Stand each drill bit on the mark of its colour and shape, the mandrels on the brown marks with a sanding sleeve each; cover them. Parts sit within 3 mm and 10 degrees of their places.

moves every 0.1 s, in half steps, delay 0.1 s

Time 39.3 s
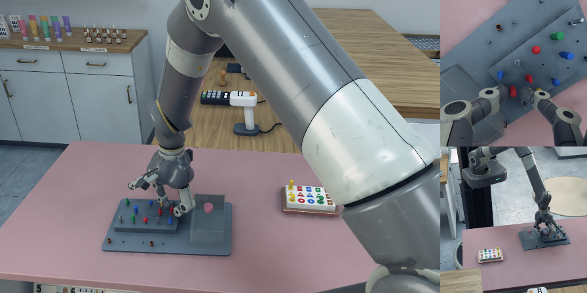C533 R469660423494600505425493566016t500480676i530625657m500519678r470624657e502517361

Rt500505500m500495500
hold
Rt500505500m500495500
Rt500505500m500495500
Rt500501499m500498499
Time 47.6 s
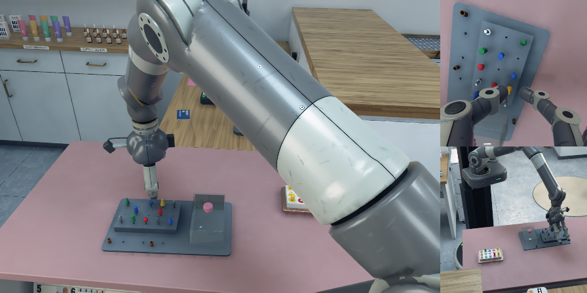C533 R454651432500600500483500599015t500480676i530624657m500518678r470625657e488527358

R498512500
hold
hold
hold
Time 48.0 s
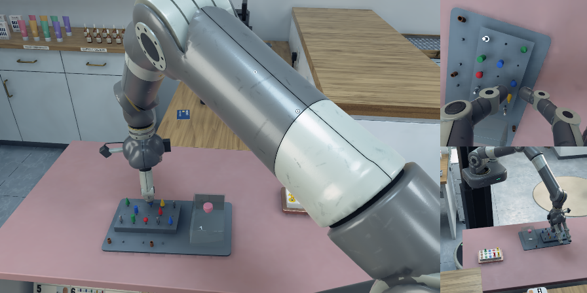C533 R453653432500600500483500599015t500480676i530624657m500518678r470625657e488528358

R502512500
R502524500
R500532500
R500530500
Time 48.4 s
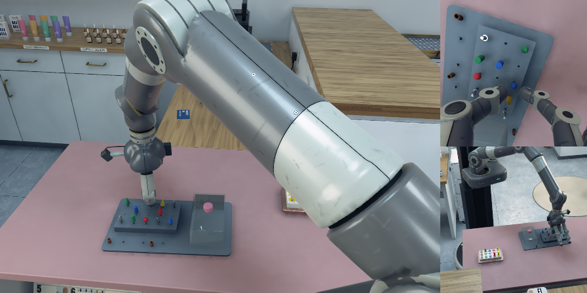C533 R453658432500600500483500599015t500480676i530624657m500518678r470625657e487531359

R500524498
R500516500
hold
hold
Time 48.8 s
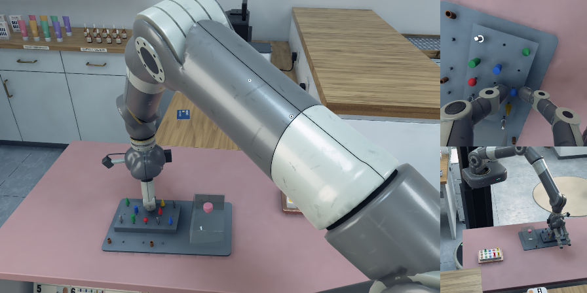C533 R453662432500600500483500599015t500480676i530624657m500518678r470625657e487533360

hold
Rt500506500m500495500
hold
Rt500506500m500495500
Rt500502499m500498499
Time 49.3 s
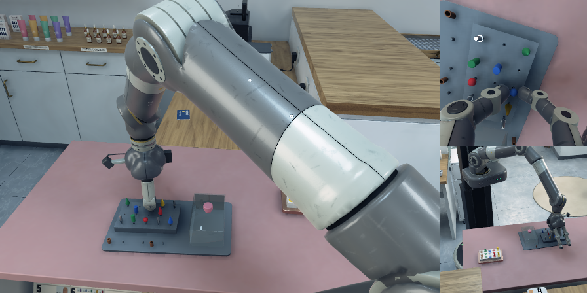C533 R453662432500600500483500599010t500483676i530624657m500516679r470625657e487533360

Rt500504498i500498502m500493497r500498502
R500502500t500506497i500493506m500488495r500494505
R500494500t500507497m500487495r500491508
R500478500t500508497i500492506m500487495r500492507
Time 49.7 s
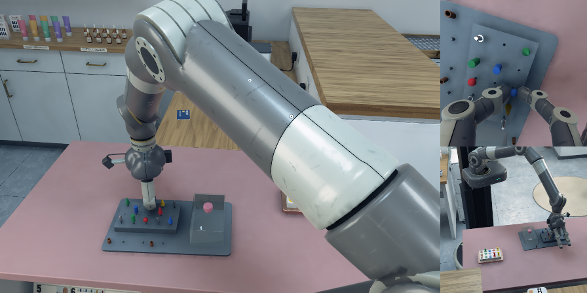C533 R453662432500600500483500599008t500484676i530621661m500515678r470621660e487533360

R504456500i500492506r500492506e502474486
R512438501i500492506r500492506e506462481
R534436500i500492505r500494504
R567448503i500492505
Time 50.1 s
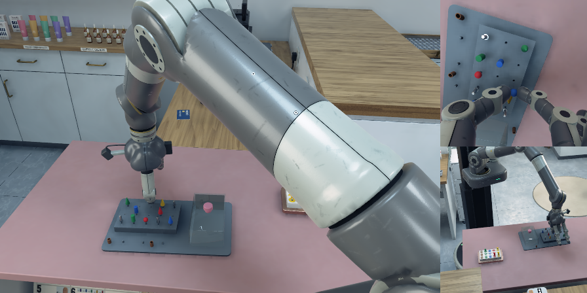C533 R455651432499600500483499598007t500484676i530611668m500514678r470609669e489525357

R593466506i500492505
R603484505i500492505
R603494503
R603498503
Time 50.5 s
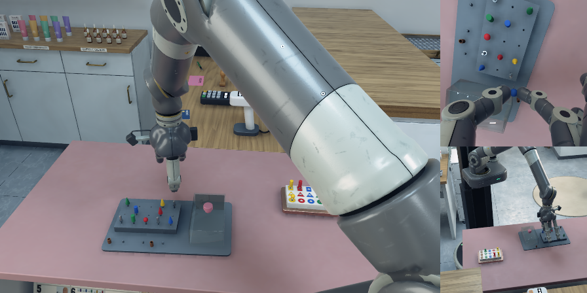C533 R475645432499600500483499599007t500484676i530601674m500514678r470604673e499515358

R603500505
R605500504
R605500502
R603500503
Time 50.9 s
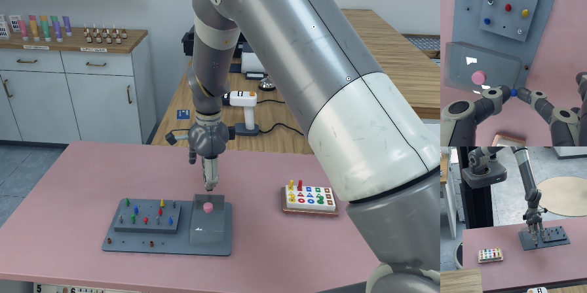C533 R498645433499600500483500598007t500484676i530599675m500514678r470604673e510509361

R603500505
R605500504
R605500502e542492513
R603500503
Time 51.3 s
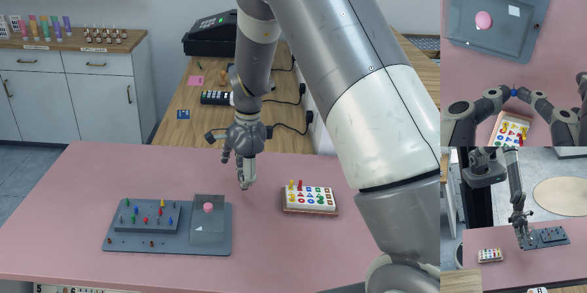C533 R521645434499600500483500598007t500484676i530599675m500514678r470604673e521506364

R603500505500500498500
R605500504
R601500503
R595502501
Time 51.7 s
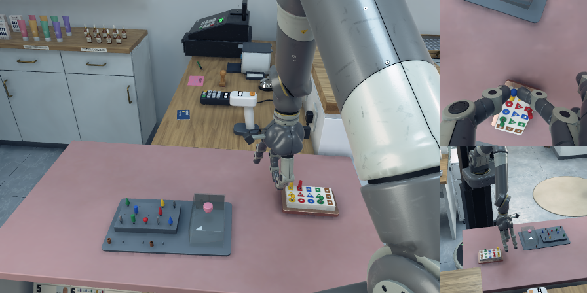C533 R544645435500600500483500598007t500484676i530599675m500514678r470604673e532506367

R585508503
R571518504
R549528503
R526534499
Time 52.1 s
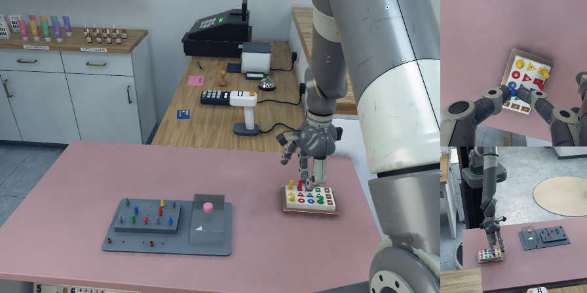C533 R561648435500600500483500598007t500484676i530599675m500514678r470604673e541508371

R510532499
R502524500
R500514500
hold
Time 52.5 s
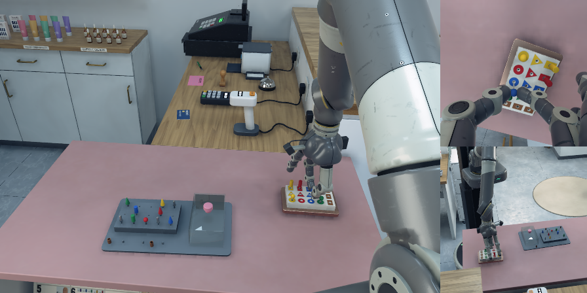C533 R563654435500600500483500598007t500484676i530599675m500514678r470604673e542511373

hold
hold
R500502500
R500504500
R500506500
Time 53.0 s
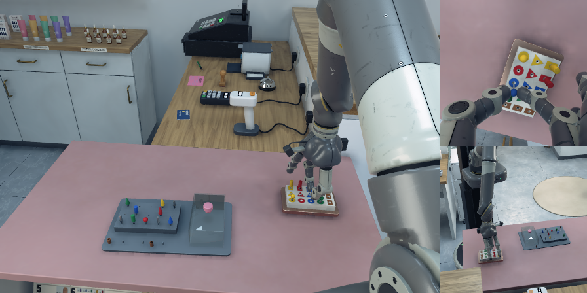C533 R563655435500600500483500598007t500484676i530599675m500514678r470604673e542512374

R500510500
R500514500
R500516500
R500514500
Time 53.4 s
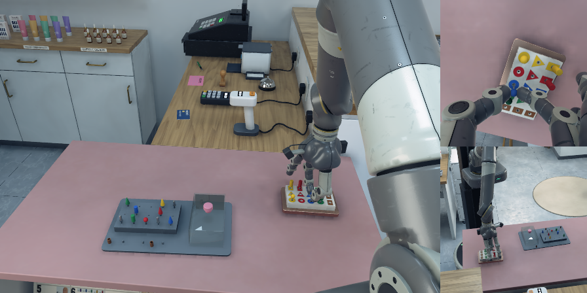C533 R563657435500600500483500598007t500484676i530599675m500514678r470604673e542513375

R500512500
hold
hold
hold
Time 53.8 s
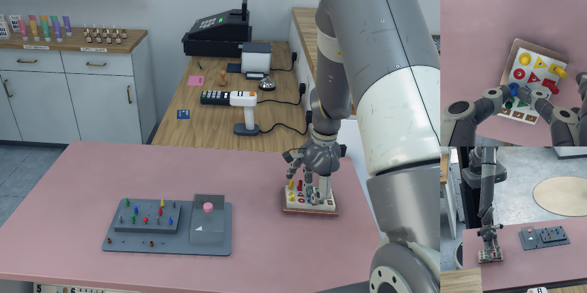C533 R563659435500600500483500598007t500484676i530599675m500514678r470604673e542514376

Rt500506498m500491497r500503498
Rt500502499m500497499r500501499
Rt500499500m500501500r500501500
Rt500498500m500502500
Rt500497500m500503500
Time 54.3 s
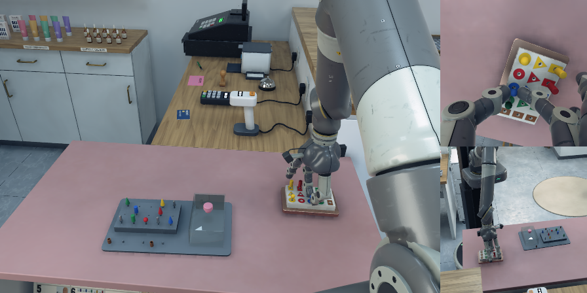C533 R563659435500600500483500598010t500483676i530599675m500516678r470602674e542514376

Rt500497500r500501500
Ri500505497r500503498
Ri500514491r500511492
R500498500i500515491r500509494
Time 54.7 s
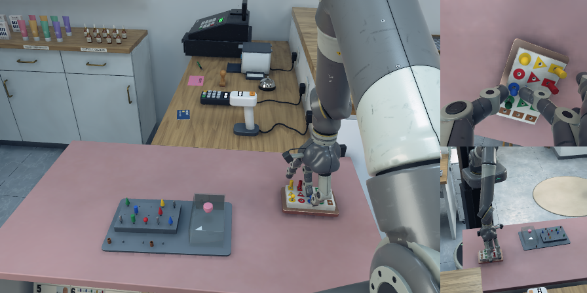C533 R563659435500600500483500598015t500480676i530602673m500518678r470604673e542514376

R500486500i500515490r500516488
R498470500i500512490r500511492
R488450497i500508493r500506495
R475442495i500506495r500505496
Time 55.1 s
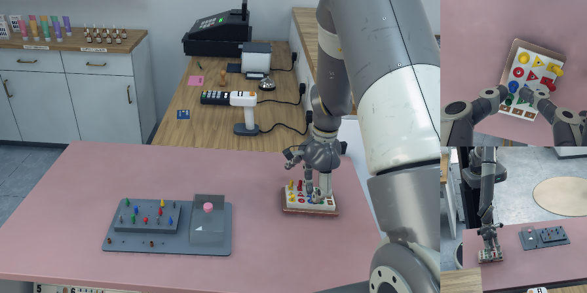C533 R563655435500600500483500598016t500480676i530619661m500518678r470617664e541510372

R445454490i500504497r500507494
R414474485e449480472
R399490483e441490474
R397496481e445494478
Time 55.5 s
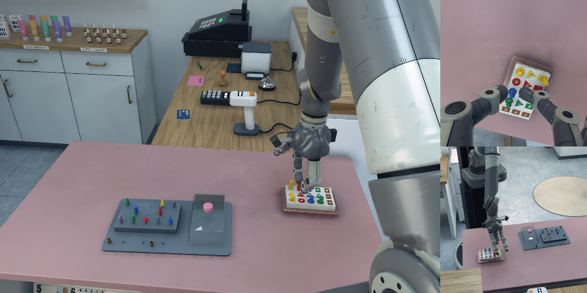C533 R549646433500600501483499598016t500480676i530625657m500518678r470623658e532505366

R399498481r500501499e447496480
R399500481e447498480
R397500481e449500479
R397500481e451502479
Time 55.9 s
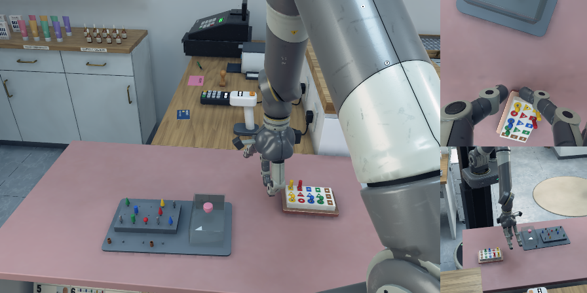C533 R526646429500600500483500599016t500480676i530625657m500518678r470624658e520504361

R399500481e451504477
R399500481r500502498e451508477
R397500481e451510479
R397500481e453510479
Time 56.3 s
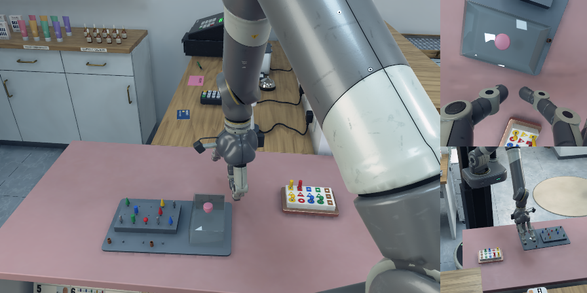C533 R504646425500600500483500599016t500480676i530625657m500518678r470623658e509506356

R399500481e453512479
R399500483e455516479
R397500481e455518479
R399500481e455520479
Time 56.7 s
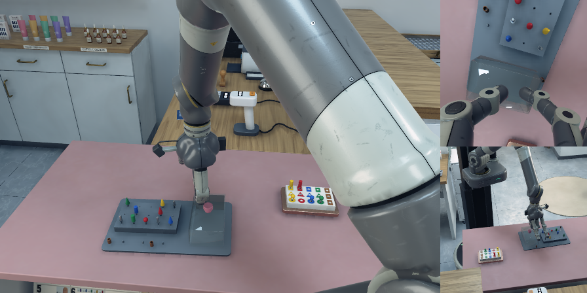C533 R481646421500600500483500599016t500480676i530625657m500518678r470623659e499509351

R403500483e458520481
R412502486e462522484
R424508486e469524489
R438516489e471526495
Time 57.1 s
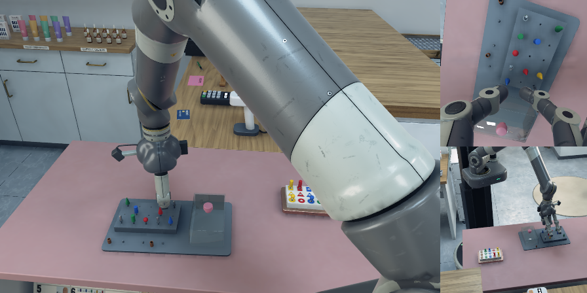C533 R461646417501600500483500598016t500480676i530625657m500518678r470623659e490514348

R459524493e478524500
R475530497e485522506
R490528499e491518507
R498518500e496510504
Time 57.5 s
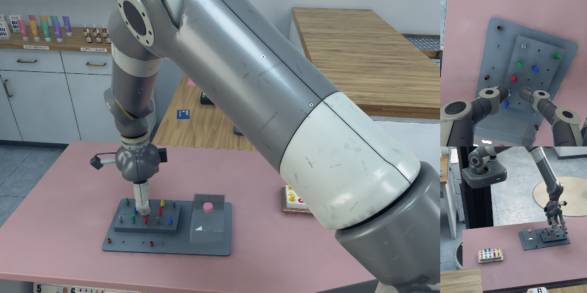C533 R452652416501600500483500599016t500480676i530625657m500518678r470623659e486520348

R500508500
hold
hold
R502500500
R502502500
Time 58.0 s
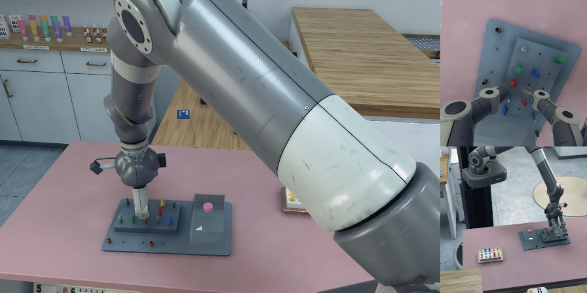C533 R452654416500600500483500598016t500480676i530625657m500518678r470623659e486520349

R502510500
R502522500
R500530500
R500532500
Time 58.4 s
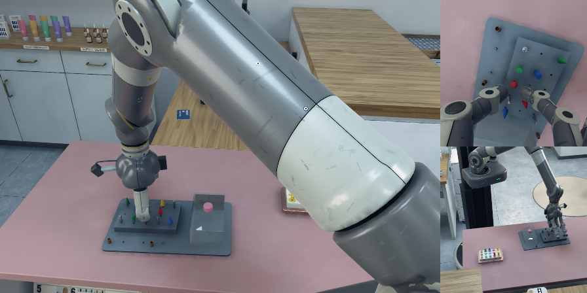C533 R453657416500600500483500598016t500480676i530625657m500518678r470623659e485523350

R500524500
R500516500
R500506500
hold
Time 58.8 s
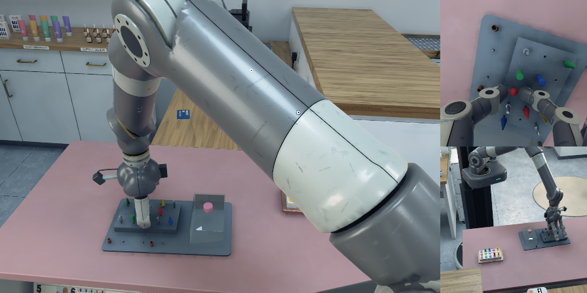C533 R452662416500600500483500598016t500480676i530625657m500518678r470623659e484525351

hold
Rt500506500m500494500r500502498
hold
Rt500506500m500494500
Rt500502499m500497498
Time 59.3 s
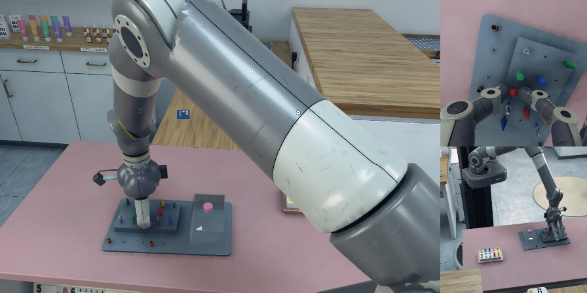C533 R452662416500600500483500598009t500483677i530625657m500515679r470622659e484525351

Rt500504498i500498501m500492496r500501499
Rt500507496i500494505m500487494r500497503
R500492500i500493506r500493506
R500478500t500508497i500492506m500487495r500491507
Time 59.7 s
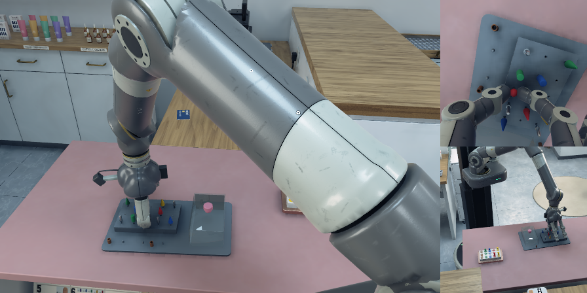C533 R452662416500600500483500598007t500484676i530621660m500514678r470620661e484525351

R504460500i500492506r500492506
R510442501i500492506r500494505
R531438507500498500500i500492505r500495503
R562446513500496500500i500492505
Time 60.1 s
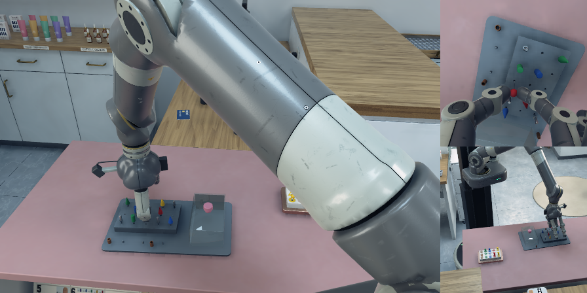C533 R454652416500600500482500598007t500484676i530611668m500514678r470611668e488517348

R587464519i500492505
R597482519498498500500i500492505
R599494519498496500500
R599500521
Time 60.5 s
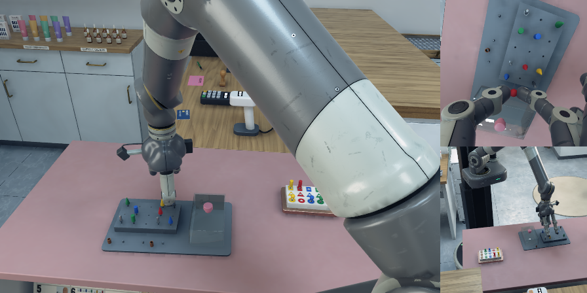C533 R473645419499600500480500598007t500484676i530601674m500514678r470602674e499509351

R601500519500498498500e538486518
R601500519500498498500e538488518
R599500519500496498500e545488521
R601500519e547490523
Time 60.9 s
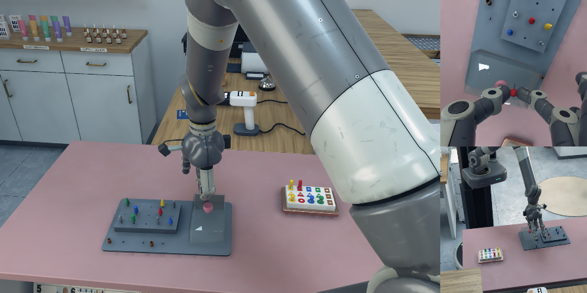C533 R495645424500600500478500597007t500484676i530599675m500514678r470602674e509506356

R601500519500498500500e547492523
R599500519498498500500e547496523
R599500521500496500500e549498523
R601500519e549498521
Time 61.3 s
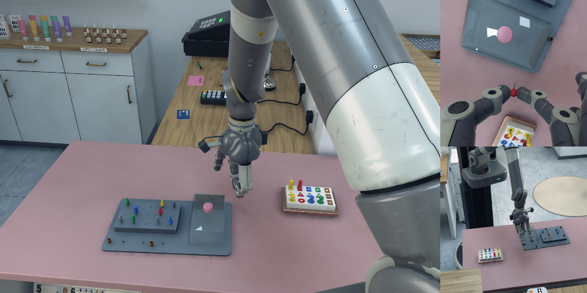C533 R517645428500600500475500597007t500484676i530599675m500514678r470602674e520504361

R601500519500498500500
R599500519500496498500
R595502520
R589502518500498500500
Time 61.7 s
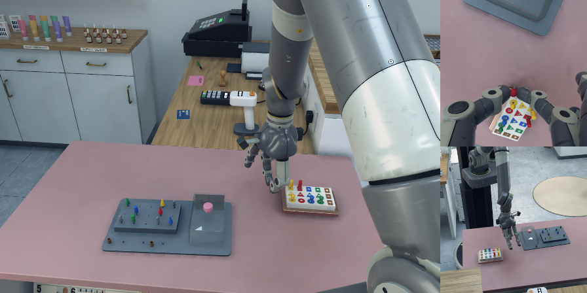C533 R539645432500600500472500596007t500484676i530599675m500514678r470602674e531505366

R580508515500498500500
R566518511500498500500
R545528507
R523534506
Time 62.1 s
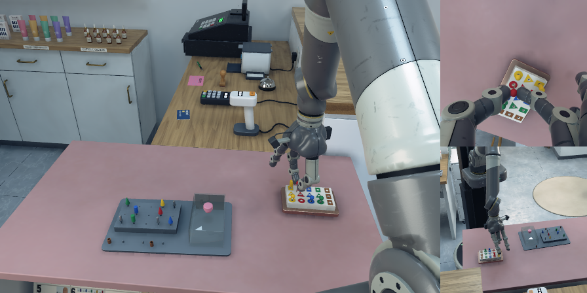C533 R555648435499600500471500596007t500484676i530599675m500514678r470602674e539508370

R508532501
R502522500
R500512500
hold
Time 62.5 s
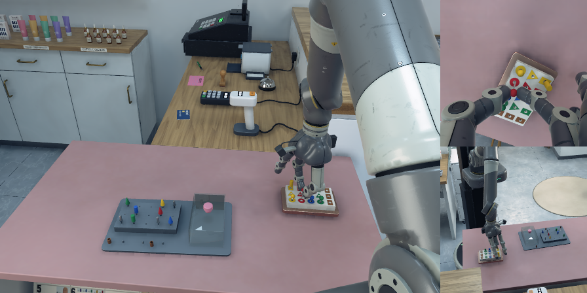C533 R557654435500600500471500596007t500484676i530599675m500514678r470602674e540511373

hold
R500500500
hold
R500500500500498500500
R500502500
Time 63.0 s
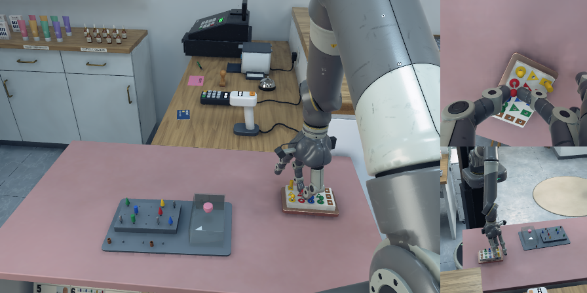C533 R557655436500600500471500596007t500484676i530599675m500514678r470602674e540511373

R500504498
R500508498
R500512500
R500516502
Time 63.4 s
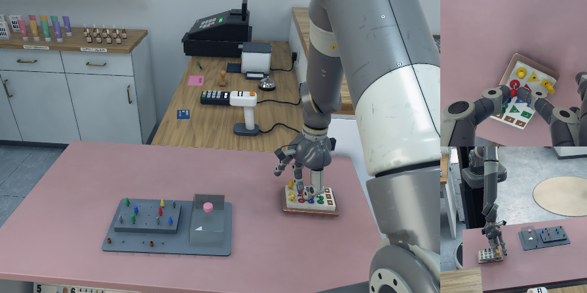C533 R557656435500600500470500595007t500484676i530599675m500514678r470602674e540512374

R500516502i500500499m500489496r500506496
R498514502
R498508502i500499500
R500504500t500508497i500496501
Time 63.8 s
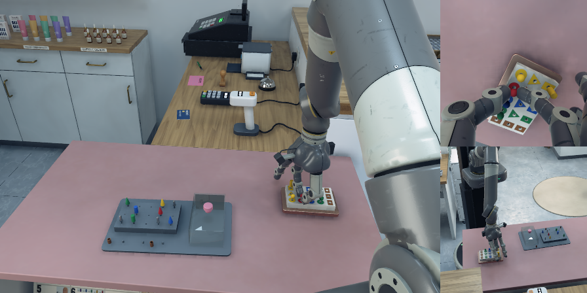C533 R557659436500600500470500595007t500484676i530598675m500514678r470603674e540514375

hold
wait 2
Rt500504498m500494498r500503498
Rt500500501m500499500r500501500
Rt500498500m500501500
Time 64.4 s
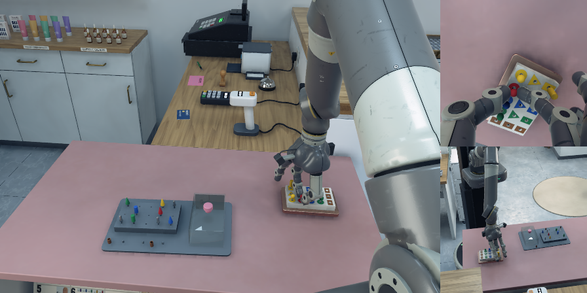C533 R557660436500600500470500595008t500483676i530594676m500514678r470602674e540514375

Rt500497500m500503500
Rt500497499m500503499
Ri500503499
Ri500515492r500510493
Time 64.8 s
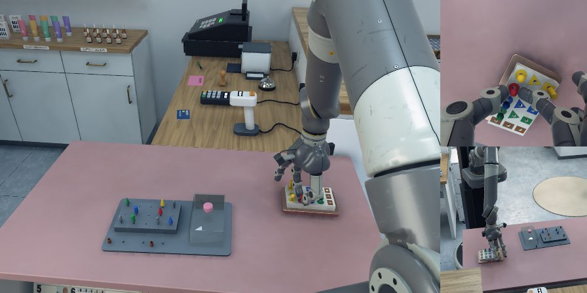C533 R557660436500600500470500595014t500480676i530594676m500517678r470603673e540514375

Ri500520489m500501500r500513491
R500492500i500517490r500512491
R500476500i500513491r500512491
R490462499500498500500i500511492r500510492
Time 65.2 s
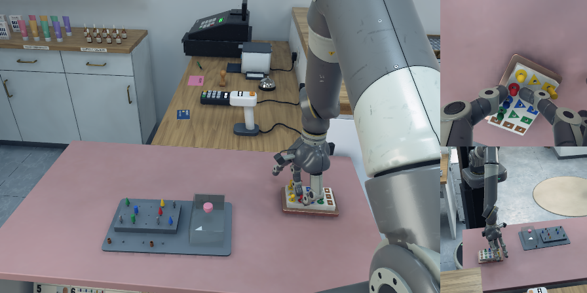C533 R557658436500600500470500595016t500479676i530614665m500518678r470615665e540513374

R472456499502496500500i500509493
R445464496502492500500r500503497
R417480495500488500500e453486479
R399494495500488500500i500502498
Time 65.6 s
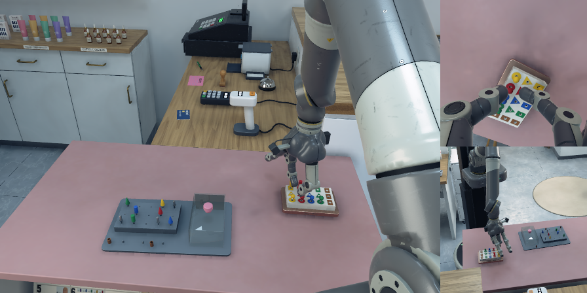C533 R548650435499600501466499594016t500479676i530623659m500518678r470623659e534508369

R395500496502488500500i500503497r500503497
R397500493502486502500
R397500493502486502500r500505496
R395500494502486502500
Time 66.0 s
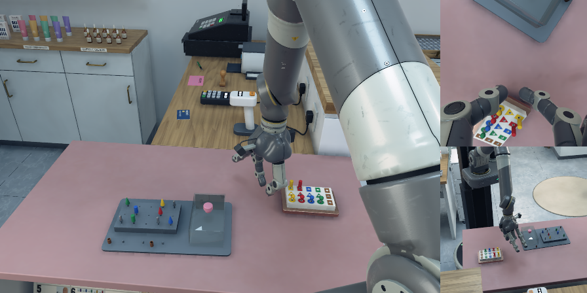C533 R525650434499600502457497590016t500479676i530622659m500518678r470622660e524508366

R393500494502486502500i500504496r500502498
R397500493502488502500
R397500493502488502500
R395500494502486502500
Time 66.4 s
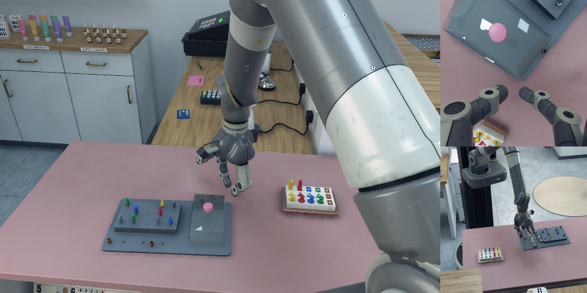C533 R502650433498600504448496585016t500479676i530622659m500518678r470624657e514510363

R395500494502486502500
R399500493502488502500e452520485
R405498495502488502500e454520485
R415500495502488502500
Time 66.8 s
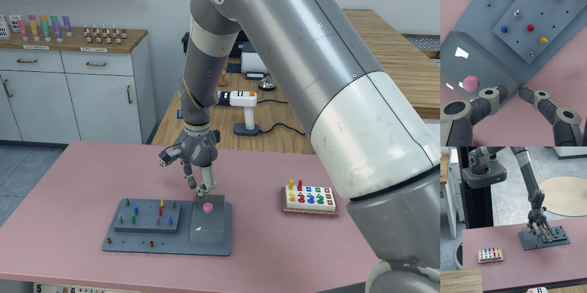C533 R479650432497600505440494580016t500479676i530622659m500518678r470624657e503514360

R427502496500490502500
R439506497500492502500
R453512497502494502500
R472514499
